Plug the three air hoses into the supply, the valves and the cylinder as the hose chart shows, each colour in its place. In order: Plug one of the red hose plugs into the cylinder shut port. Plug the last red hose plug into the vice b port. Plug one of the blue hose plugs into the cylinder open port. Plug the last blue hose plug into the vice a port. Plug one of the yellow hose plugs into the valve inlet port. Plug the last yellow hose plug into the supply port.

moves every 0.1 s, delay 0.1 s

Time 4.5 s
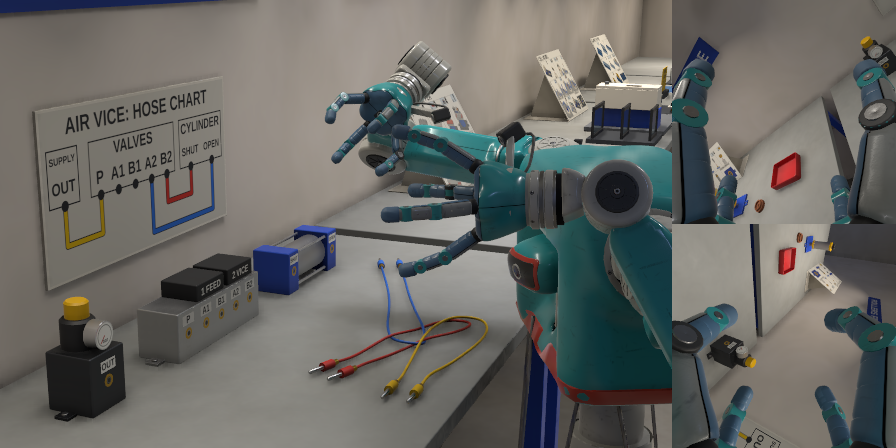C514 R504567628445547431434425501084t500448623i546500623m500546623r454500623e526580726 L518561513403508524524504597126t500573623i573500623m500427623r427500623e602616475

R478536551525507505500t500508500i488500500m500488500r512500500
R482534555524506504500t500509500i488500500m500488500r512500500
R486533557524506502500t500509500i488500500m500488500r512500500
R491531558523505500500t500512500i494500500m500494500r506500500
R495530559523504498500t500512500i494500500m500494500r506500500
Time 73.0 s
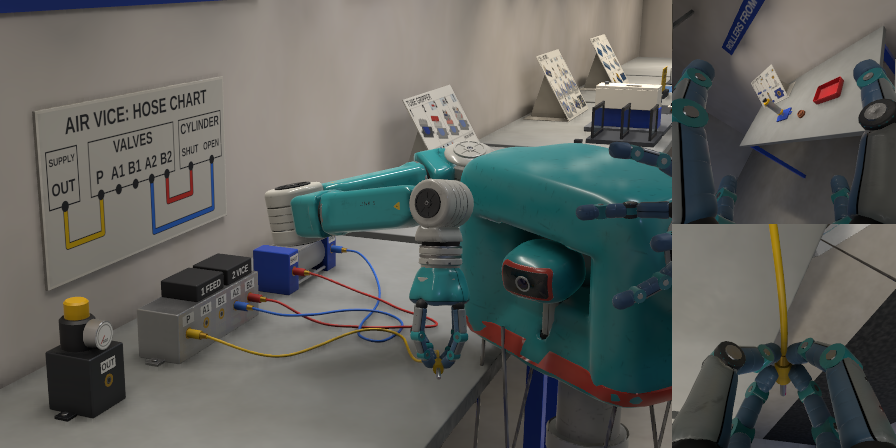C514 R537632583499597477570484430013t500488622i511500622m500514623r484500623e484595642 L573561486404508473473504596126t500573623i573500623m500427623r427500623e664616493

B502518512
L499499500
hold
hold
hold
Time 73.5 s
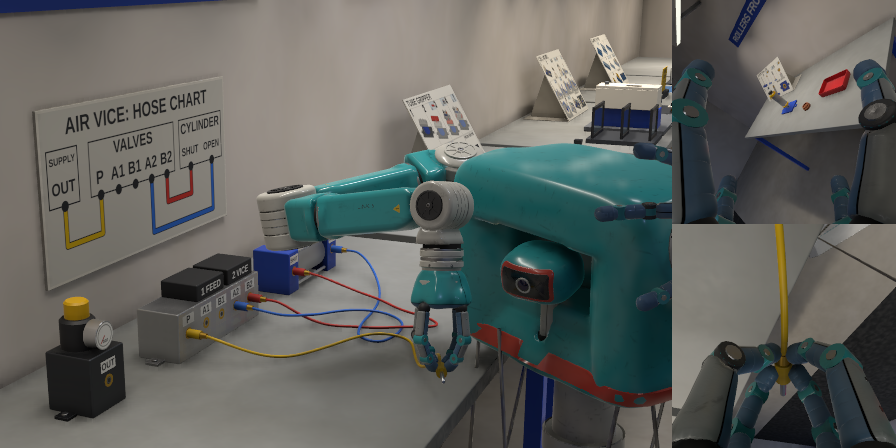C514 R536632582500597477570484431013t500488622i511500622m500514623r484500623e483595640 L573561485404508472473504596126t500573623i573500623m500427623r427500623e665616494

R488500501498505500500 B500500500
R475500502496511500500
R463501503494518500500
R459501503493522500500
R459501503493524499500
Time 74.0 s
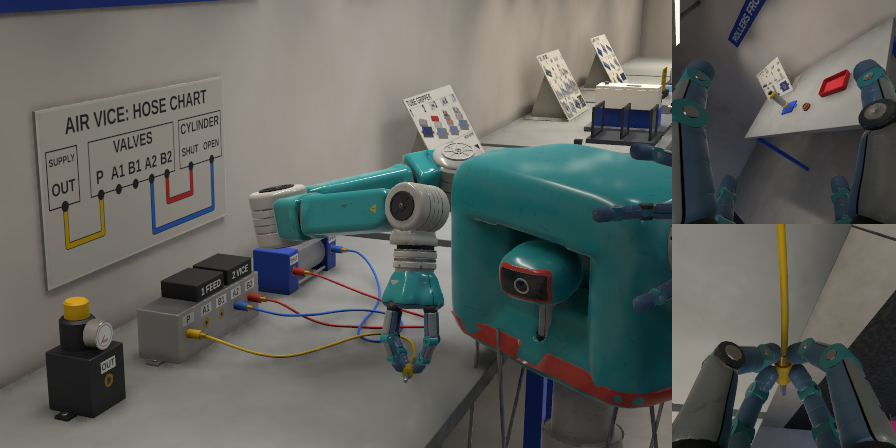C514 R521633582493595470552478417013t500488622i511500622m500514623r484500623e478597651 L573561485404508473473504596126t500573623i573500623m500427623r427500623e665616493

R460502502493524499500 L501499500
R462502502494524499500
R464502502494525498500
R465501501494525497500
R466501501495524496500
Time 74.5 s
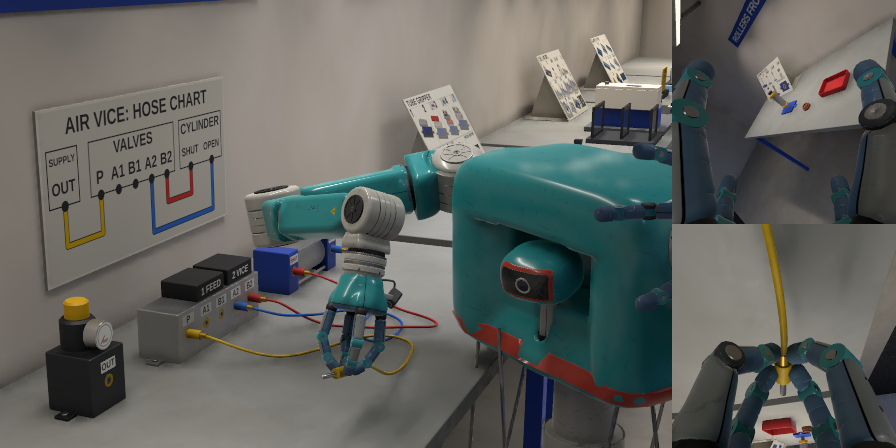C514 R500634583482592465508466406013t500488622i511500622m500514623r484500623e476601663 L573561485404508473473504596126t500573623i573500623m500427623r427500623e665616493

R466502502495524496500
R466502502495524495500
R466502502495524495500
R465501501495524495500
R464501501495524494500
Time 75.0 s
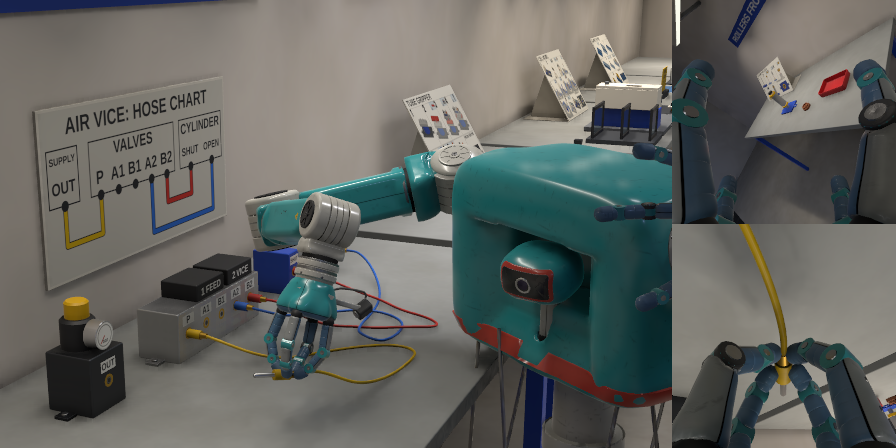C514 R479636584475591468459459418013t500488622i511500622m500514623r484500623e476604669 L573561485404508473473504596126t500573623i573500623m500427623r427500623e665616493

R464502502495524494500
R463502502495524495500
R462502502495524495500
R459503503496525496500
R457505504497525498500
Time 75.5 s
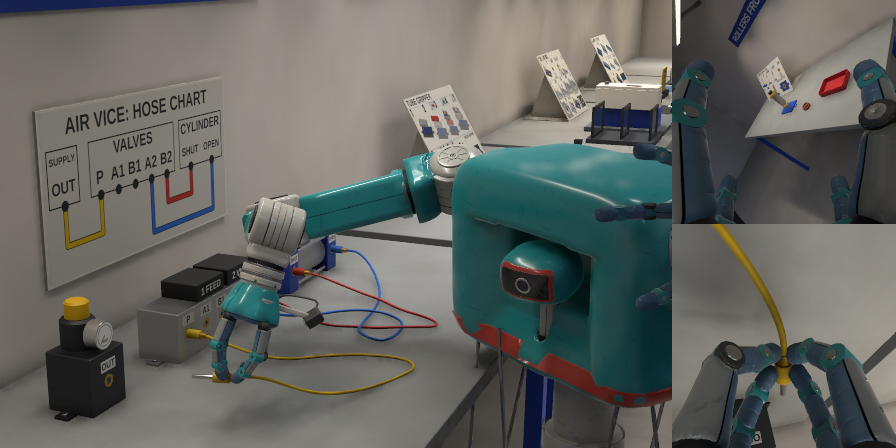C514 R459638585470591472426460446013t500488622i511500622m500514623r484500623e476606670 L573561485404508472473504596126t500573623i573500623m500427623r427500623e665616494

R455508507497524500500
R455510510498523501500
R464511511499515501500 L500499501
R476508509500505501500
R489504506
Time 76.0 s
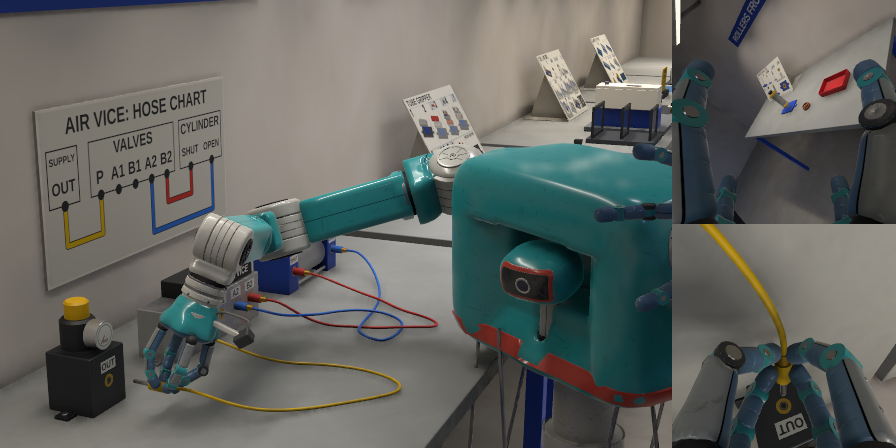C514 R439643589463591481413459473013t500488622i511500622m500514623r484500623e477607669 L573561485404508472473504596126t500573623i573500623m500427623r427500623e665616494

hold
hold
hold
R495499502
R490499503
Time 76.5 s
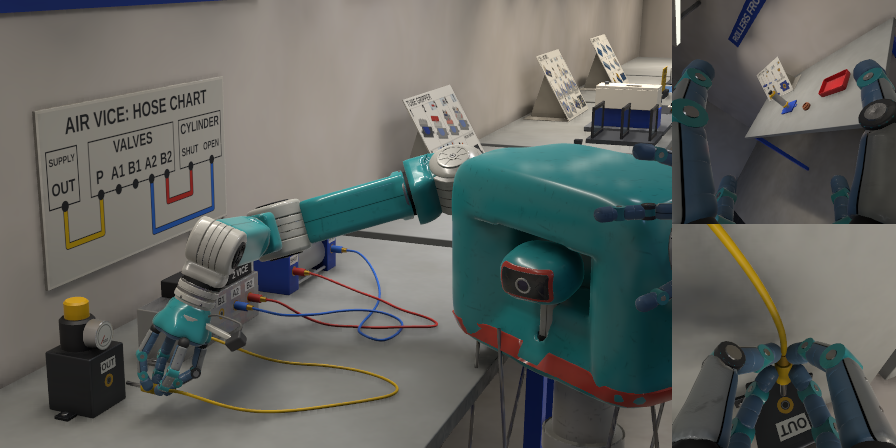C514 R436644590463591481413458473013t500488622i511500622m500514623r484500623e476607669 L573561485404508472473504596126t500573623i573500623m500427623r427500623e665616494

R488498503
R489498504
R490499505
R492499505
R493499504
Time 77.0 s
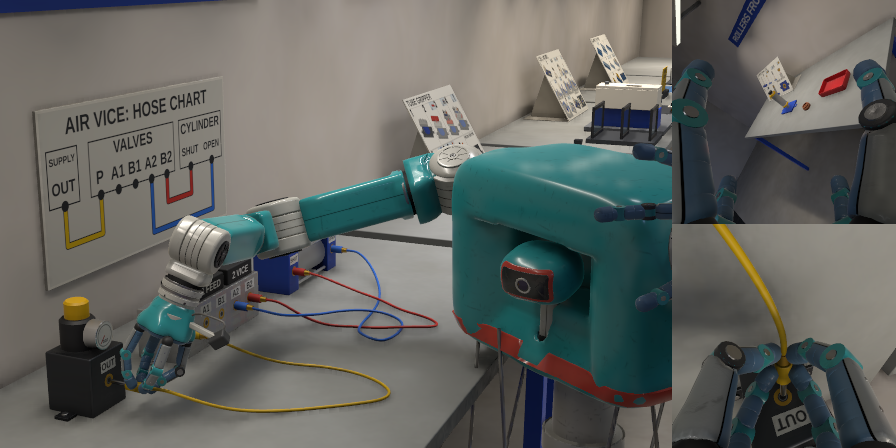C514 R431644593463591480413458473013t500488622i511500622m500514623r484500623e476607669 L573561485404508472473504596126t500573623i573500623m500427623r427500623e665616494

R494498503
R496498502
hold
hold
hold
